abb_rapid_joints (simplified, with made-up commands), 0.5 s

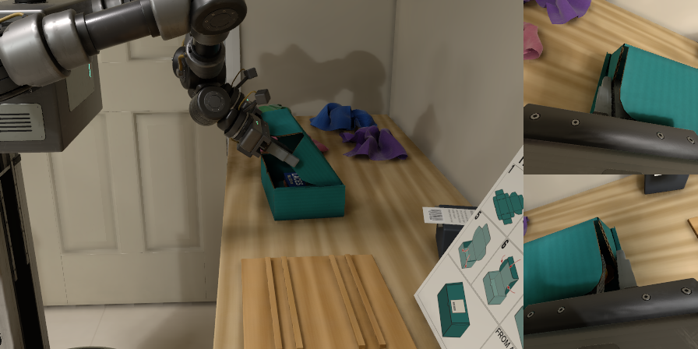R joints 109 -1 -127 117 -74 -49 35, 582 -74 138, 82 4 -57, 1 -100 -5, 18. L joints 114 -5 -137 125 -78 -46 56, 564 140 138, 81 9 -58, 15 -99 5, 2. Torso joints 690. Base. Camera 483 -1281 538, 3 94 -34, 100 -3 -1
T_ROB_R: MoveAbsJ [108.9,-1.4,-127.1,117.5,-74.0,-49.3,35.3], v10, fine, tool0;
T_ROB_R: g_MoveTo 18.2;
T_ROB_L: MoveAbsJ [113.6,-5.0,-137.0,124.6,-77.6,-45.7,56.2], v10, fine, tool0;
T_ROB_L: g_MoveTo 2.0;
Set_torso [690.0];
Set_base [0.0,0.0,0.0];

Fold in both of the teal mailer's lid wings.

T_ROB_R: MoveAbsJ [114.7,-5.1,-129.9,123.5,-74.1,-46.4,44.5], v50, fine, tool0;
T_ROB_R: g_MoveTo 22.2;
T_ROB_L: MoveAbsJ [113.7,-5.1,-137.1,124.9,-77.8,-45.8,56.7], v10, fine, tool0;
T_ROB_L: g_MoveTo 3.4;
Set_base [0.1,0.0,0.0];
